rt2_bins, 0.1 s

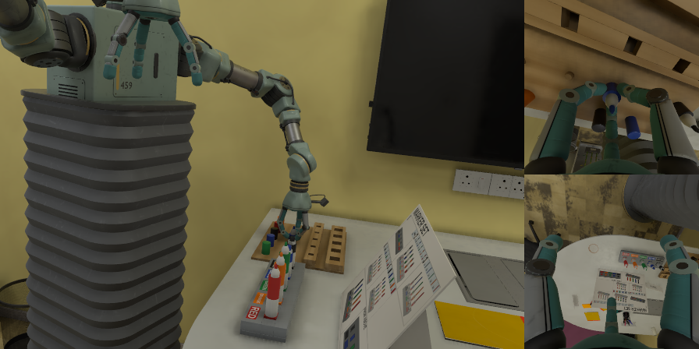R 377 -241 517, 0 0 -100, 0 100 0, 142, tips 0 -82 147, 71 41 147, -71 41 147. L 339 466 32, 0 -1 -100, 94 -35 0, 20, tips 0 17 146, 15 -8 146, -18 -10 146. Base. Camera 957 -818 534, -50 84 -21, 85 52 9

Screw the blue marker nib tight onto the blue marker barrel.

0 128 128 128 128 128 128 0 128 128 128 128 128 128 128 128 128 128 128 128 128 128 128 245 128 128 128 128 128 128 128 128 128 128 128 128
